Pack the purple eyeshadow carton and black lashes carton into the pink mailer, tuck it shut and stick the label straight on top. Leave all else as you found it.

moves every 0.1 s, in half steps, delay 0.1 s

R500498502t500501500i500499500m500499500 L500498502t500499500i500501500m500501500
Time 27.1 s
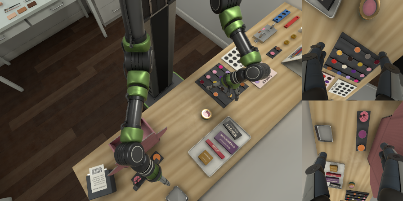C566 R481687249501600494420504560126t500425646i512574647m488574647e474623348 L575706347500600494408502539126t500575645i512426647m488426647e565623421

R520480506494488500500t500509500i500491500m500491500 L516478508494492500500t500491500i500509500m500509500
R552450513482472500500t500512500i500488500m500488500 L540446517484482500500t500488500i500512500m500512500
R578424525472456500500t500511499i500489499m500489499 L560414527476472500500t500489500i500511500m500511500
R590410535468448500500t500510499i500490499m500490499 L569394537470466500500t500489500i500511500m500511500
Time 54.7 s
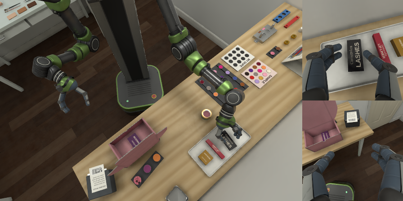C566 R386679324522564427404500472092t500445646i512554646m488554646e382684432 L578721288534575443408515464052t500535646i512466647m488465647e523666394

Li500500499m500500499
Li500499500m500499500
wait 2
L500500500
L502504499
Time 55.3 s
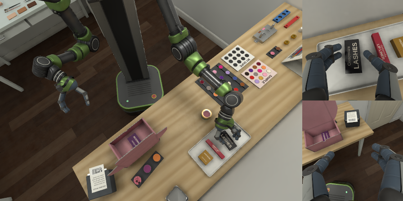C566 R386679324522564427404500472092t500445646i512554646m488554646e382684432 L578722287534574442408514464053t500535645i512465646m488466646e523666393

L502508499498500501500
L503510498
L502510496
L501510497
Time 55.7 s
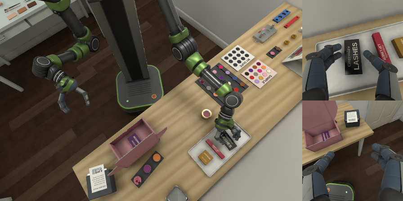C566 R386679324522564427404500472092t500445646i512554646m488554646e382684432 L578723287534574442408514464053t500535645i512465647m488465647e523665393

L499512498
L498514501
L498514501
L499512503
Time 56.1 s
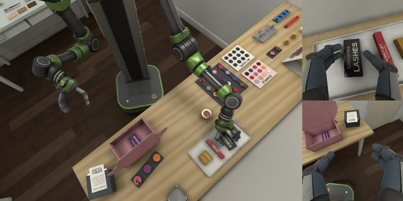C566 R386679324522564427404500472092t500445646i512554646m488554646e382684432 L578726286534574442408514464053t500535645i512465647m488465647e524664392

L499512503
L499508503
L498498501
hold
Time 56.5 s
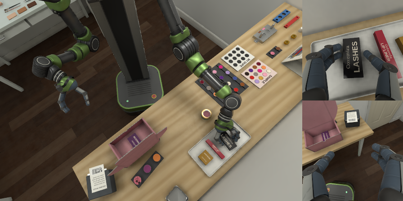C566 R386679324522564426404500472092t500445646i512554646m488554646e382684432 L578727286533574442408513464053t500535645i512465647m488466647e524664391

hold
hold
hold
hold
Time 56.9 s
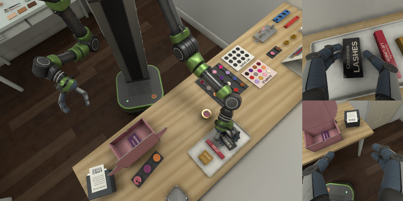C566 R386679324522564427404500472092t500445646i512554646m488554646e382684432 L578727286533574442408513464053t500535645i512465647m488465647e524664391

L499498503t500498500i500502500m500502500
L499500503t500495500i500505500m500505500
hold
Lt500495500i500505500m500505500
Lt500495500i500505500m500505500
Lt500499500i500501500m500501500
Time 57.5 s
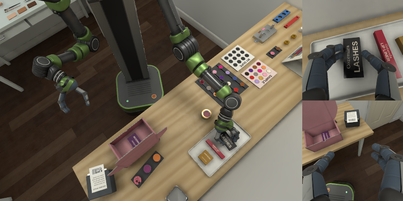C566 R386679324522564427404500472092t500445646i512554646m488554646e382684432 L578727286533574442408514464044t500531645i512470647m488470647e524664391

Lt500496499i500502499m500503499
Lt500493498i500504499m500506498
Lt500492498i500505499m500507498
Lt500492498i500505499m500509498
L498494501t500493499
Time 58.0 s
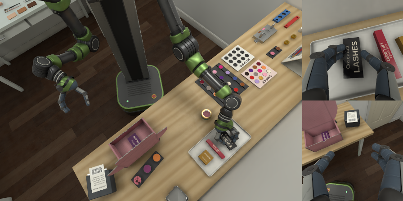C566 R386679324522564427404500472092t500445646i512554646m488554646e382684432 L578727286533574442408514464038t500528645i512475646m488470646e524664391

L498488501m500510499
L488468515
L470442538t500496500i500499501m500508499
L448426563500498500500t500499500i500497501m500507499
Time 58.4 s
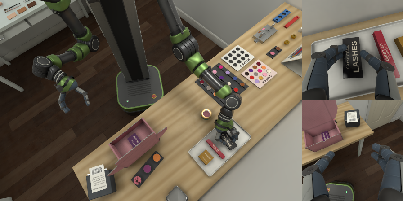C566 R386679324522564427404500472092t500445646i512554646m488554646e382684432 L578726286534574442408514464036t500527645i512478645m488470647e524665392

L432422580500496500500t500498500
L423434591t500497499i500499500
L416450595500496500500t500494499i500501500m500508499
L409464595500496500500i500502499m500509498
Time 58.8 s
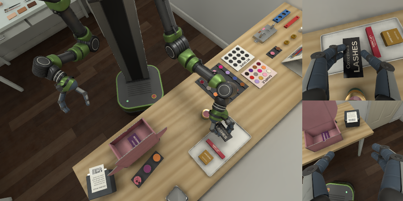C566 R386679324522564427404500472092t500445646i512554646m488554646e382684432 L569714298534574443408514463038t500528645i512476646m488470647e513675405

L402474592500496500500t500493498i500503499
L396480586500496500500t500493498m500510497
L389482579500496500500m500510498
L383484566500494500500t500494499m500510498
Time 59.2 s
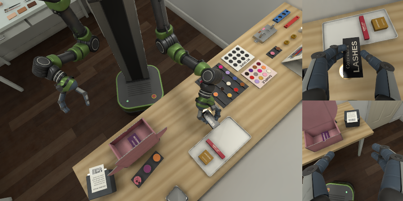C566 R386679324522564427404500472092t500445646i512554646m488554646e382684432 L553709313536574443409514461036t500527645i512478645m488470647e500682421

L378484553
L371484536498496501500t500496499i500499500m500509498
L368484519498496501500t500498500i500498501m500507499
L367486503498496501500i500497501
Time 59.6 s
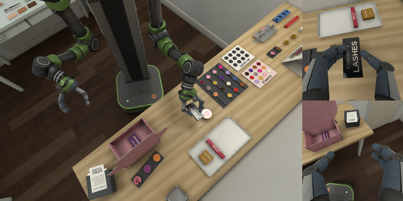C566 R386679324522564427404500472092t500445646i512554646m488554646e382684431 L533707323538574445410514458036t500527645i512478645m488470647e489685435

L368488489500496500500
L370490473500496500500
L372492462
L375494451498496501500
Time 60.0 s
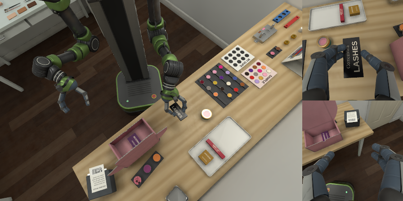C566 R386679324522564427404500472092t500445646i512554646m488554646e382684431 L511705321539574446412514455038t500529646i512476646m488471647e487685441

L378496444
L380496436499496503500t500496499
L384498431t500495499i500501500
L388500426501496502500t500496499
